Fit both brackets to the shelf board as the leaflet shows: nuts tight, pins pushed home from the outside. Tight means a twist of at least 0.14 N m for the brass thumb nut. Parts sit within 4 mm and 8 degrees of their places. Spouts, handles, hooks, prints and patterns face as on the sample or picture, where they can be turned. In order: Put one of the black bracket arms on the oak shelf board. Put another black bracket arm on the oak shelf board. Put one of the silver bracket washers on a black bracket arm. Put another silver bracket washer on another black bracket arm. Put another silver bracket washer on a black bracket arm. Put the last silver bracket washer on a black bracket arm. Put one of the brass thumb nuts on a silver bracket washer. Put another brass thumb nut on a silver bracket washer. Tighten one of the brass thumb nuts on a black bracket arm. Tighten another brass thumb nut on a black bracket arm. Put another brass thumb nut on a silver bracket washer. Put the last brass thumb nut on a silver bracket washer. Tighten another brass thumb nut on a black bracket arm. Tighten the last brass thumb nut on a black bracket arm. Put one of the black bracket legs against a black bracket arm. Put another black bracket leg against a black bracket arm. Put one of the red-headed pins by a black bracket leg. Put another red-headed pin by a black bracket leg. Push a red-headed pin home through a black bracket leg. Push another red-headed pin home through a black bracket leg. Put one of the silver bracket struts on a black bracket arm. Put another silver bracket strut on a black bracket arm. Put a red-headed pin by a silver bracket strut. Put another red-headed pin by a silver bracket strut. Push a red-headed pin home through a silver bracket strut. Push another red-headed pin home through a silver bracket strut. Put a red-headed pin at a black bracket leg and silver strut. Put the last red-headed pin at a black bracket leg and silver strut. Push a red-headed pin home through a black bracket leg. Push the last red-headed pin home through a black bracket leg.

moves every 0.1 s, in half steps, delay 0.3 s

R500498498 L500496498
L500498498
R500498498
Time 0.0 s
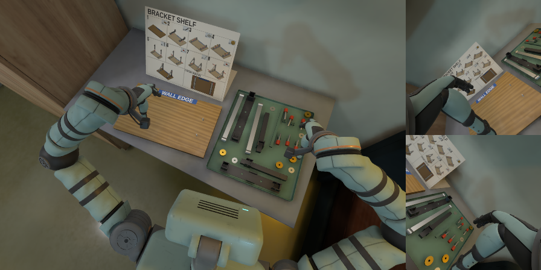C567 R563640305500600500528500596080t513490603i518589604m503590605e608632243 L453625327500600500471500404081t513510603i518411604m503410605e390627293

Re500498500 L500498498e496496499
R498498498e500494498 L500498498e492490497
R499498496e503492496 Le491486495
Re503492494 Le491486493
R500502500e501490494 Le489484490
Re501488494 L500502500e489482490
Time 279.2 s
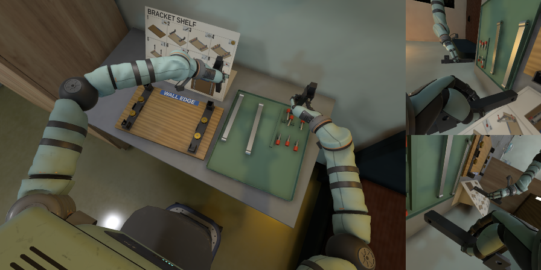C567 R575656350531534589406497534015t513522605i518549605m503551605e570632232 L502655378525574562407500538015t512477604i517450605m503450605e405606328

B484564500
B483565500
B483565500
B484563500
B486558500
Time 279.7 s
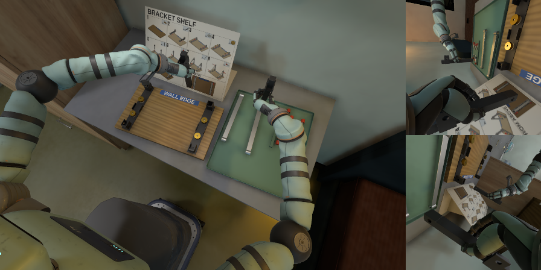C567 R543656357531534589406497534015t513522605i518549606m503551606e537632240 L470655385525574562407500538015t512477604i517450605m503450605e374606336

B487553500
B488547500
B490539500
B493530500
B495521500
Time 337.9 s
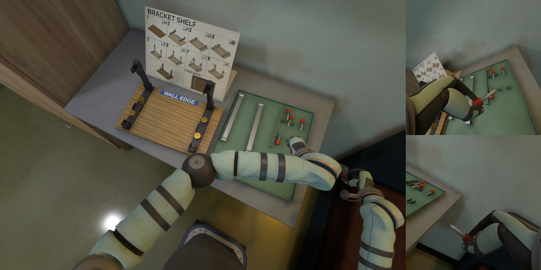C567 R619689288488595530561483578004t513526605i513550606m505537555e594669186 L565659303512599502516500401003t513471604i513449605m506463553e488623280

R480496511502494500500 L389494497501522504500
R480496511500492498500 L387500497499522504500
R482496511500492498500 L389500497499522504500
R482496511502492498500 L389500497499522504500e386524517
R482496511502492498500 L389502497499522504500e386528507
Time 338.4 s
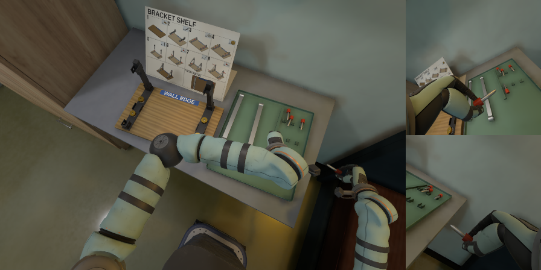C567 R614689291487594531555481581004t513526605i513550606m505537555e593669188 L542650303511599502499502400003t513471604i513449605m506463553e465621294

R482496511502494500500 L389502497499522504500e381524498
R482496509502494500500 L389500497499524504500e379520485
R484494510502494498500 L389500495499524504500e377518473
R485494508502494498500 L389500495499522504500e375512460
R487496506500494500500 L389500497499522504500e372506448
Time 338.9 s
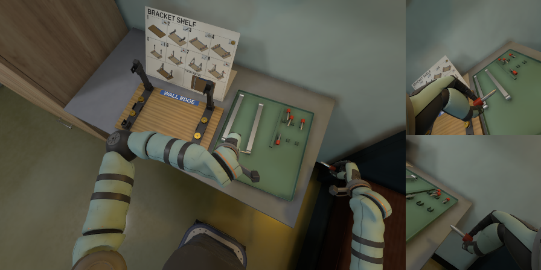C567 R609689295485594531549480585004t513526605i513550606m505537555e592669190 L512650302510600501478503402003t513471604i513449605m506463553e432626297

R489498506500496500500 L389500497499522504500e371498434
R489498506500496498500 L389502497499522504500e373490418
R489496506502496498500 L389500497499522504500e377484402
R491496505502496500500 L391498495499524504500e395496395
R493496503 L393498496501524504500e421528397
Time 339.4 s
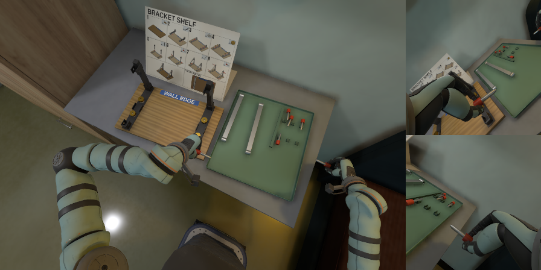C567 R606688298484594531545479587004t513526605i513550606m505537555e592669192 L482650301507600499457502410003t513471604i513449605m506463553e397628285

R493498503500498500500 L393500498502522502500e441560398
R495498503500498498500 L391500499502522502500e460570403
R496496501500498498500 L389500497501522504500e475560413
R496496501500498500500 L387500497501522504500e484546423
L389500495499522504500e488532435
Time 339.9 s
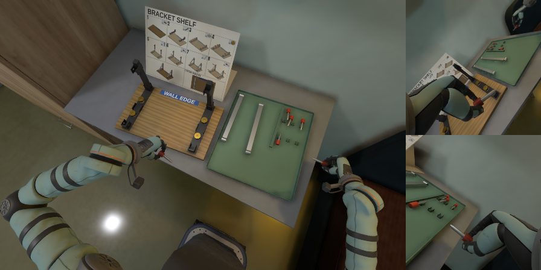C567 R603688299484594531542478588004t513526605i513550606m505537555e591669194 L453650300505600499439502421003t513471604i513449605m506463553e372633257

R498498500502498500500 L389498495499522504500e492520448
R498498500 L389500497501522504500e493512456
L391500497501520504500e493504465
L393504496499520504500e492496472
L404518495499520504500e495500477
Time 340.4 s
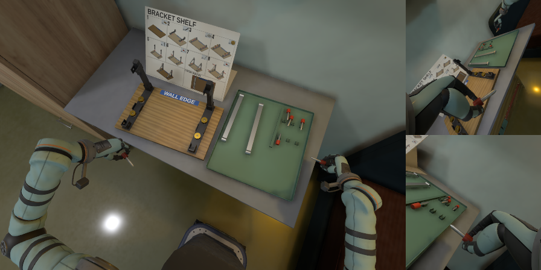C567 R602688300484594531540477589004t513526605i513550606m505537555e591668194 L423650299503600499423502436003t513471604i513449605m506463553e368646236

R498498498 L420532496499516504500e502510486
L452538497499510504500i502514495e507518491
L484538498
L498526498
R502498498500498500500 L500512498
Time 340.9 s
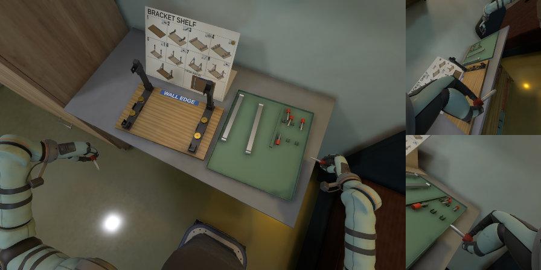C567 R602688301484593532540477589004t513526605i513550606m505537555e591668194 L396654299501600500412501452003t513471604i513448605m506463553e367648229

hold
R500496498500500500500
hold
hold
hold
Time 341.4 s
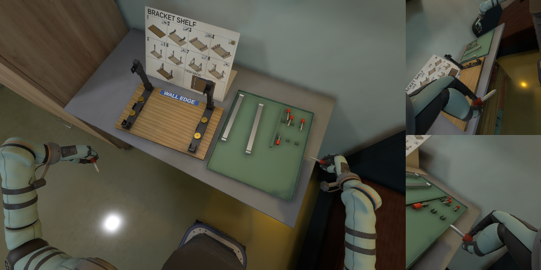C567 R602688301483593531539477589004t513526605i513550606m505537555e591668195 L394660299500600500412500453003t513471604i513449605m506463553e369651227

hold
L503496496
R503498496 L505496497
hold
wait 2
B500501500
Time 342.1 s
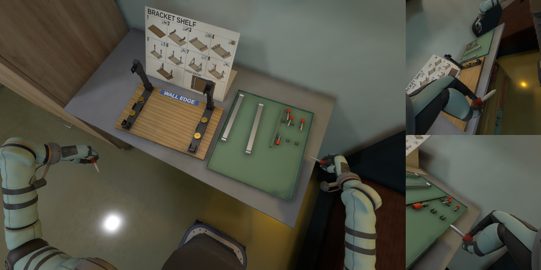C567 R602688301484594531539477589004t513526605i513550606m505537555e591668195 L395660299500600499412499453003t513471604i513449605m506463553e369651227

B501507500
B502517500
B503527500
B504536499
B505545499
L496500499500500498500 B506552500
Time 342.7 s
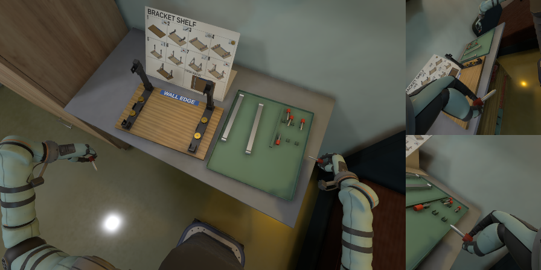C567 R599689303483593532539477589004t513526605i513550606m505537555e588668196 L392660301499600500412499453003t513471604i513449605m506463553e366651229

B507558500
B508562499
B508565499
B508567499
B508567499
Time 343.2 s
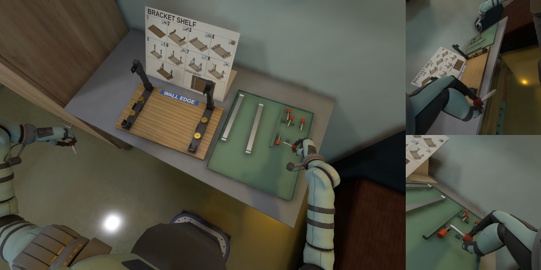C567 R575688318483593531539477589004t513526605i513550606m505537555e567668210 L368660317500600500412500453003t513471604i513449605m506463553e345652244

B508565500
B507562500
B507558499
B506552499
B506545500
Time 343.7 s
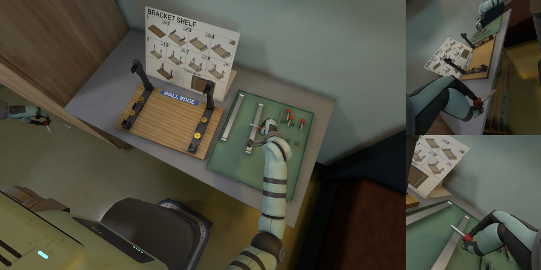C567 R545688339484594531539477589004t513526605i513550606m505537555e537668231 L338661338500600500411500454003t513472604i513449605m506463553e315652265

B505537500
B503528500
B502518500
B501508500
hold
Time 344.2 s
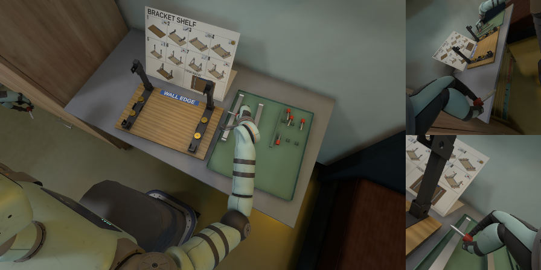C567 R524688353484594531540477589004t513526605i513550606m505537555e514668246 L317661353500600499411500454003t513472604i513449605m506463553e292652280

hold
hold
hold
hold
hold
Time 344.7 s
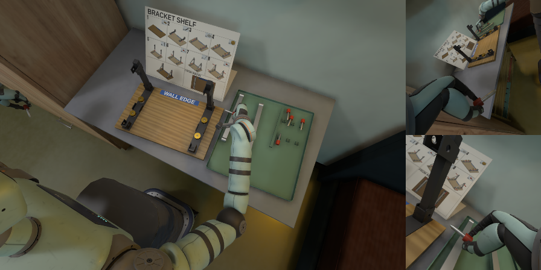C567 R523689354484593532540477589004t513526605i513550606m505537555e510668248 L316660354500600500411500454003t513472604i513449605m506463553e288652283

hold
hold
R496498501500498500500 L527504510500494498500
R491498505502496500500 L553514526501490494500
R489498508502496500500 L571520537500486490500
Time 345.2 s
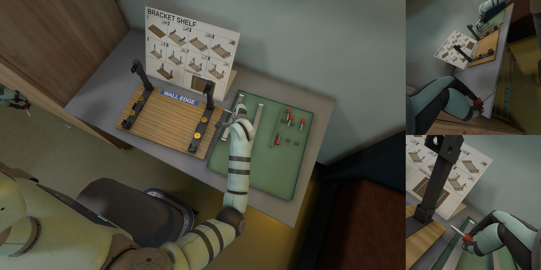C567 R522688355484594531540477589004t513526605i513550606m505537555e510668249 L315661354500600500411500454003t513472604i513449605m506463553e288652283

R486498510502496500500 L582522543500484488500e538544542
R482498511502494500500 L588524544502482488500e548548544
R482498513502494500500 L588524544502482490500e550546542
R482498511504494501500 L589522542502482490500e554542541
R482500509504494503500 L589524542502482488500e559544539
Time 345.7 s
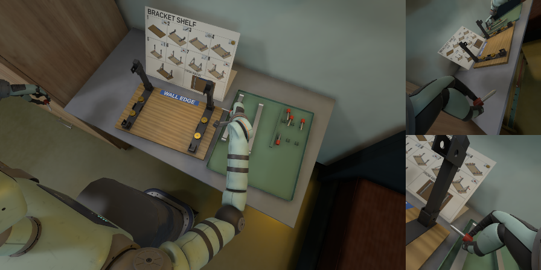C567 R519689357483593532537476590004t513526605i513550606m505537555e510668250 L332666363507600499417506444003t513472604i513449605m506463553e294658290

R484500510502494500500 L588524544502482488500e563542538
R487504508500496500500 L588524544502482488500e569542537
R489506504 L588524544502482488500e574538534
R491508503502498500500t499507498i501493497 L588524544502482488500e576536530
R496508501 L588524544502482488500e581532529
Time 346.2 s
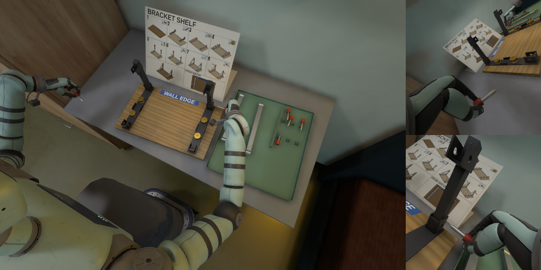C567 R514689361480592533532474591004t513526605i513550606m505537555e508668253 L356674376517599502429513431003t513472604i513449605m506463553e308670301

R496508499 L588524544500482488500e583528525
R498506498 L588524544500482488500e586524521
R498504498t502507498i501494498 L587524542502482490500
R498502498 L588526544502482490500
R498500498 L586526544502482488500
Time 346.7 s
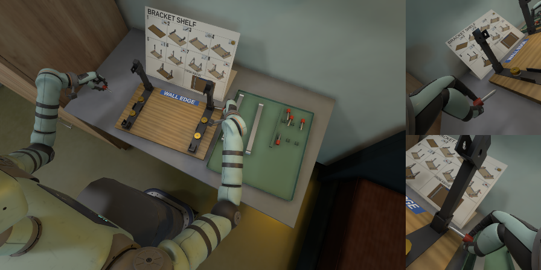C567 R512693362480592533531474592004t511526605i513550605m505537555e507669254 L380681390527596505443520420003t513472604i513449605m506463553e329678310

R498500498 L577526536502482490500
R498500498 L566526528501486492500
L544526515t502489497
R498498498 L522528503502496498500
L507518497
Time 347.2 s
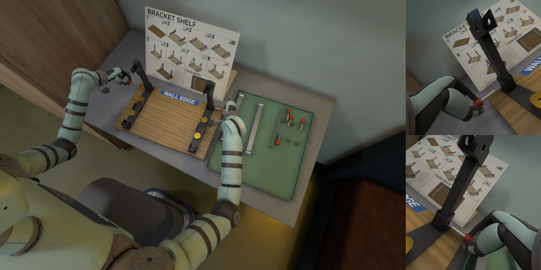C567 R512694362480592533531474592004t512526605i513550605m505537555e506669253 L402689402535593510459525412003t513472604i513449605m506463553e349681314

L501508496
hold
Lt501487496
hold
hold
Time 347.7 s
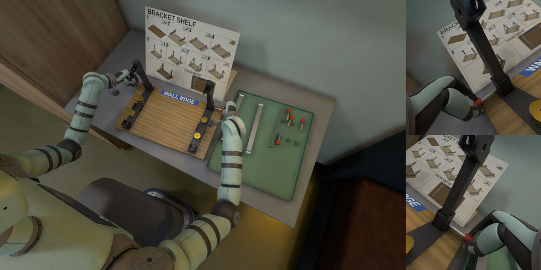C567 R512694362480592533531474592004t512526605i513550605m505537555e506669253 L407694403536593511461526412004t513473605i513450605m506463553e354682314

hold
hold
R498496498
R496496499 L498496500
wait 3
R494496499500502500500t502510497i501491497 L505496497t502481493i504518492
R488496502500506500500t503511497i502490497m500501499 L511496496500502500500t502478492i504521491
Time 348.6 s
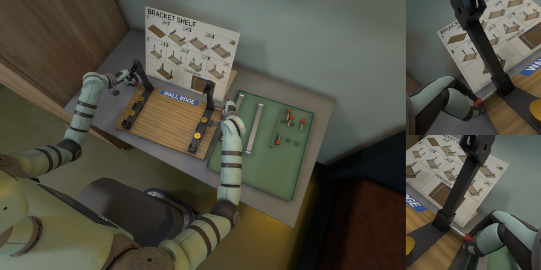C567 R512694362480592533531474592004t512526605i513550605m505537555e506669254 L407694403536593512461526412004t513472604i513450605m506463553e354682314

R485496504 L511496496t502478491i502522490
R488496502t502511497m500501498 L509496495t505479492
R488496502t502512496i501488496 L507496495t508479492
Rt503514496i502486495 L505496495
R492496501t504516495i503484494
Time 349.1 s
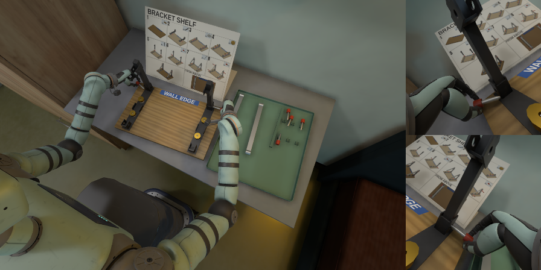C567 R510694363481592533533474591004t513527604i514550605m505538554e504670254 L409694403536593511460526412002t509471604i515450605m506463553e355682314

Rt504518493i503481492 Lt510478491i504521490
R494496499t505520492i504479491
Rt505522491i504477489
hold
Lt511478491
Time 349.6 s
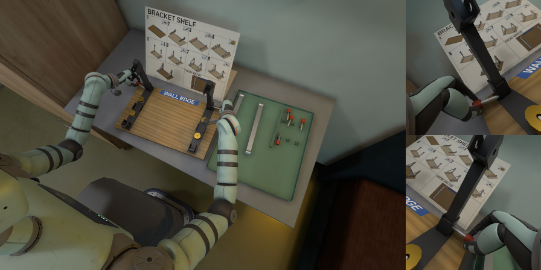C567 R509694363481592533533474591003t512528604i513550605m505538553e504670255 L410694402536593511460526412003t509471604i513450605m506463553e355682314

hold
hold
R496496497 L494496499
L488496502
R498498498 L487498504
L490498502
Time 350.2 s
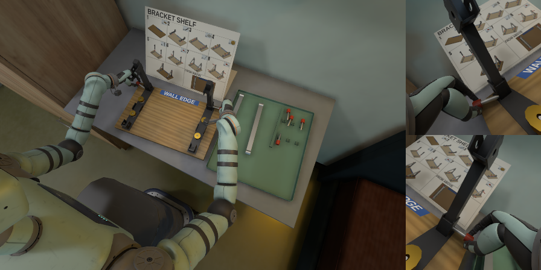C567 R509694363481592533533474591003t512528604i514550605m505538553e504670255 L409694402536593511460526412003t509471604i513450605m506463553e355682314

hold
Lt499478491i504520491
hold
hold
Lt497479491
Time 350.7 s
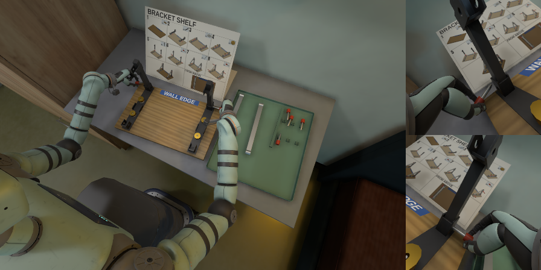C567 R509694363481592533533474591003t513528604i514550605m505538553e504670255 L407694403536593511460526412003t520471604i513450605m506463553e354682314

hold
hold
Rt502511497i501488496
Rt500501500i500499500 Lt497479491
Rt500499500i500501500
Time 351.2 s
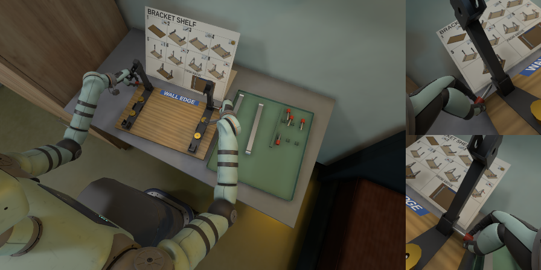C567 R509694363481592533533474591003t513528604i514550605m505538553e504670255 L407694403536593511460526412003t519471604i513450605m506463553e354682314

Rt500499500i500501500
Rt500498499i500502499
Rt500498500i500502500
Rt501493500i500508500m500499504 Lt498478491i504521490
Rt500494500i499506500m500498506
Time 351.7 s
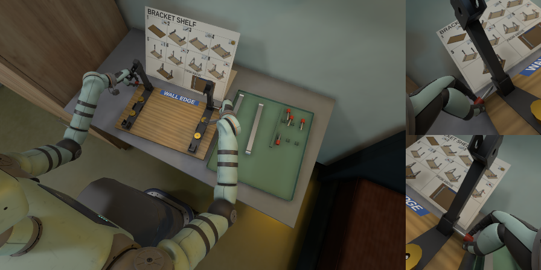C567 R509694363481592533533474591006t513526605i514552606m505538553e504670255 L407694403536593511460526412003t517472604i513450605m506463553e354682314

Rm500498506
Rm500500505
Rm500501504
hold
R503494496m500500502 L498486498
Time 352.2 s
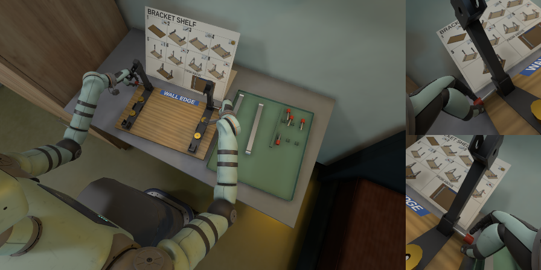C567 R509694363481592533533474591015t513520604i513559605m505536558e504670255 L407694403536593511460526412003t514472604i514450605m506463553e354681314

R507492495 L498464498e511494510
R511490494 L497450493
R515490492 L492448485498500502500
R516490490 L481460463491502503500t504479491
R513490492 L466480434485504506500
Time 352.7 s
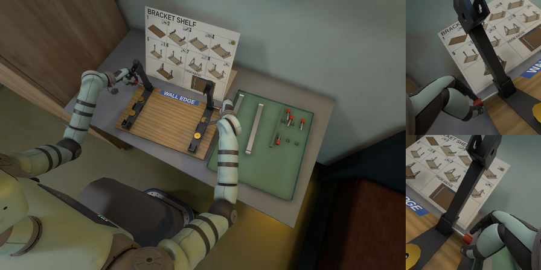C567 R509694363481592533533474591016t513519604i513559605m505537562e504670254 L407691403536593511460526412003t511471604i514450605m506463553e354681315

R509490493 L480492418481504507500
R507492493 L518496420476504509500t505478491
R509494495 L558498436474504510500
R509496495 L587500459476504509500e563490522
R507496497 L595502472479504507500e567484524
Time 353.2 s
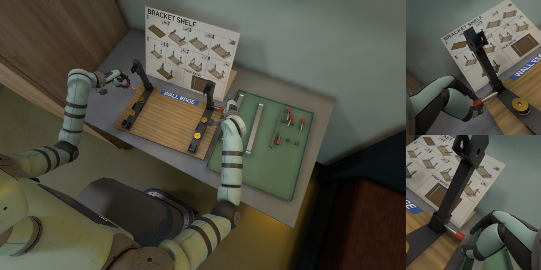C567 R513692362481592533533474591016t513519604i513559605m505536562e506669253 L402683390533595502458516411003t511472604i514450605m506463553e351682312

R503496496 L589504475481504507500e544478531
R501494496 L568508476485502506500e527482524
L542512478491502503500
L523510483496502501500
L510504489496500499500
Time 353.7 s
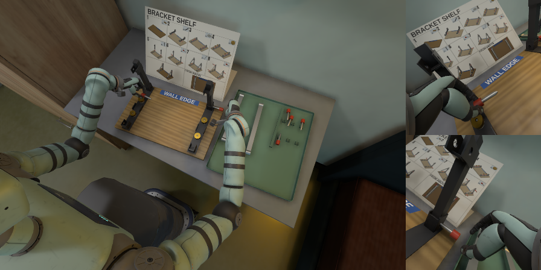C567 R515691361481592533533474591016t513519604i513559605m505536562e507668253 L424685379525595481455494411003t512472604i514450605m506463553e363680317

L503500494
hold
L498498500
Lt505478491
hold
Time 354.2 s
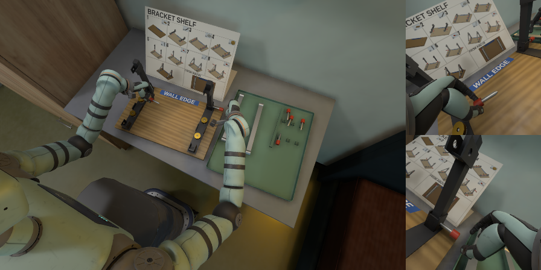C567 R515691361481592533533474591016t513519604i513559605m505536562e507668253 L430687375523594475454488412003t512472604i514450605m506463553e366679317

hold
L498520498
L498540498
L498534498
L498522498
L498512498
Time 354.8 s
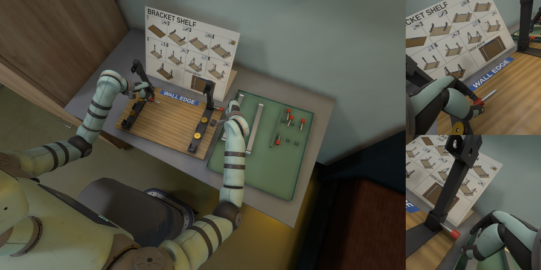C567 R515691361481592533533474591016t513519604i513559605m505536562e507668253 L430689375523594475454488412003t514472604i514450605m506463553e366680316

L500504498
L500500498
hold
hold
Lt503483494i502516494
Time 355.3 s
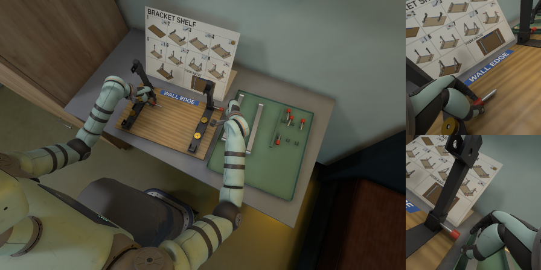C567 R515691361481592533533474591016t513519604i513559605m505536562e507668253 L430696375523594475454488412003t514472604i514450605m506463553e364681314

Lt501494498i501506498
Lt500501500i500499500
Lt499501500i500499500
Lt499502500i500499500
Lt500502500i500498500
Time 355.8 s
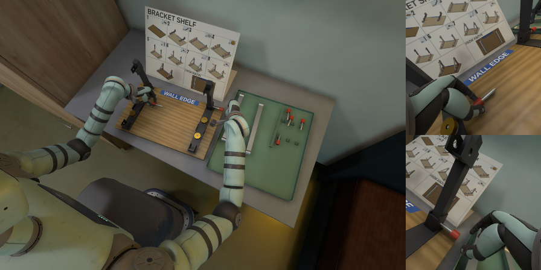C567 R515691361481592533533474591016t513519604i513559605m505536562e507668253 L430696375523594475454488412004t515473604i514449605m506463553e364681314

Lt500506500i500494500m500500501
Lt499507500i499492500m500501505
Lt499505500m500500505
Li499494500m499500505
L498496500i499495500m499500505
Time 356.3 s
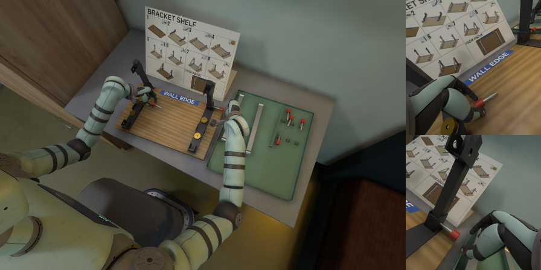C567 R515691361481592533533474591016t513519604i513559605m505536562e507668253 L430696375523594475454488412011t514477605i514445605m506463554e364681314

L496490501
L493480503m500500502
L493474503i500502500m500500501
L496472501i500503500
L499468494
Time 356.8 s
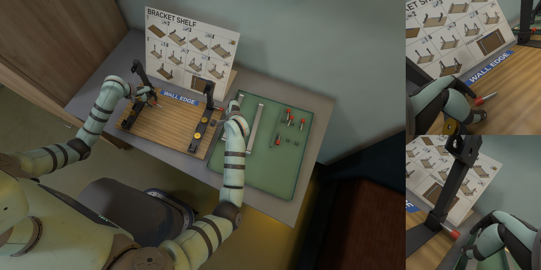C567 R515691361481592533533474591016t513519604i513559605m505536562e507668253 L430695375523594475454488412018t513481605i513437605m505463561e364681315

L500462486
L502470488
L501484494
hold
L498496498
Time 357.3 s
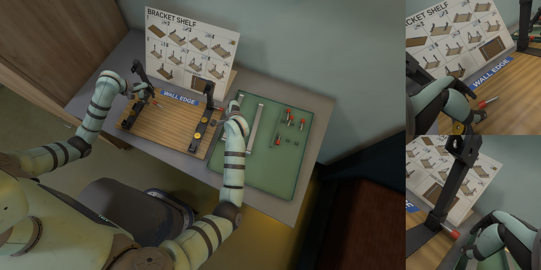C567 R515691361481592533533474591016t513519604i513559605m505536562e507668253 L429687374523594476454488412017t513481605i513440605m505464562e365680317

hold
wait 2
L502498498512508502500t499498499i500501500
L506498501521514505500t500492498i501507499m500500499
L506498501521512505500t500497500i500502500m500500501
L504496501517508505500t501492499i501508499m500500499
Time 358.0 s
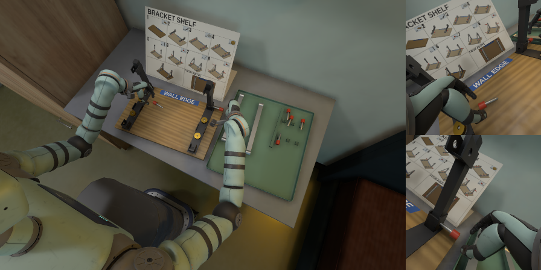C567 R515691361481592533533474591016t513519604i513559605m505536562e507668253 L430686374523594476454489412017t513481605i513440605m505464562e366679317

L500496500510506502500t500504501i500497501m500500501
hold
L498498500502500500500
hold
L500498498500500500500
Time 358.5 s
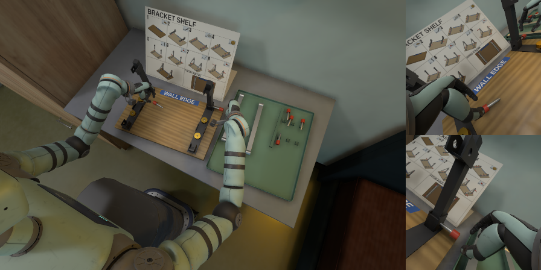C567 R515691361481592533533474591016t513519604i513559605m505536562e507668253 L431686375518598489446500416010t513476604i513444605m505464562e363680317

hold
L498496498
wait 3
L502518502505500507500
L505536507510500514500
L503538505506500511500
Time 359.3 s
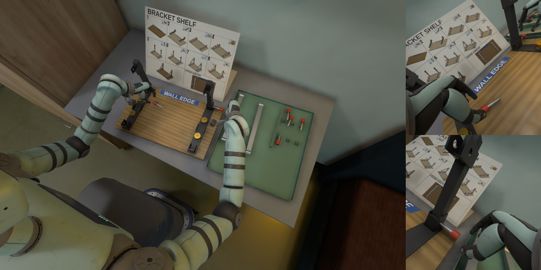C567 R515691361481592533533474591016t513519604i513559605m505536562e507668253 L431686375518598489446500416015t513480604i513441606m505464562e363680317

L500532500503500505500
L500522498
L498508498
L498500498
hold
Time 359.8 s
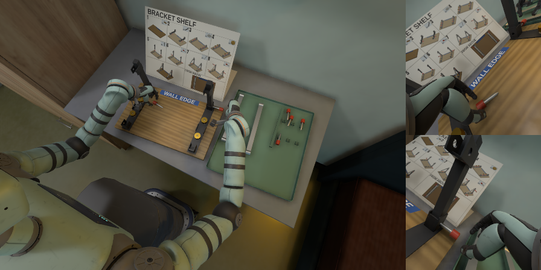C567 R515691361481592533533474591016t513519604i513559605m505536562e507668253 L431695376510599494446500416015t513480604i513441606m505464562e363680316

hold
Lt500497500i500503500
Lt500494500i500506500
hold
Lt500495500i500506500
Lt500496500i500506500
